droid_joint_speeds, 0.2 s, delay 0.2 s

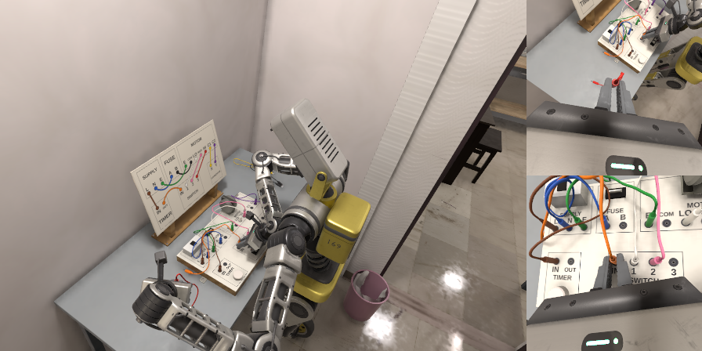R joints 81 -11 -115 120 39 -97 127, 273 85 905, 61 13 -79, 20 -98 0, 11. L joints -54 68 90 96 125 -112 -62, 251 478 1156, 28 -61 -74, -91 -42 0, 11. Torso joints 452. Base. Camera -110 828 1960, 31 -71 -63, -86 -49 12

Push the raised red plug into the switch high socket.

[-0.05, -0.01, -0.07, -0.04, -0.06, 0.03, 0.02, 1.00, 0.00, 0.00, 0.00, 0.00, 0.00, 0.00, 0.00, 1.00, -0.001, 0.000, 0.000, 0.00]
